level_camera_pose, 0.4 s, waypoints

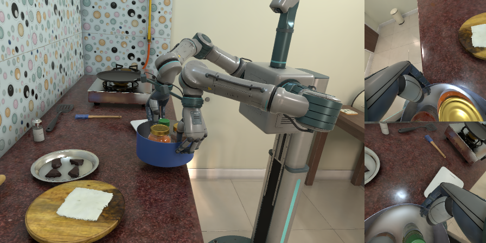R -75 393 918, 9 90 -42, -44 42 79, 0, tips 14 43 121, 20 55 121, 4 60 123, -12 55 118, -28 57 108. L 19 391 751, -33 90 29, -45 -42 79, 0, tips 14 -43 122, 21 -54 121, 4 -57 122, -13 -54 119, -28 -54 107. Camera 501, 3 37 93, 100 -7 0
R481598479509590458456542579000t500500500i500500500m500500500r500500500l500500500 L505598438467590529455458579000t500500500i500500500m500500500r500500500l500500500

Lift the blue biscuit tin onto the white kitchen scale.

R476597497512590457453543577000t507530482i500488495m501487494r500498499 L502596456465590528451457576000t507467479i499516493m501509496r501505498
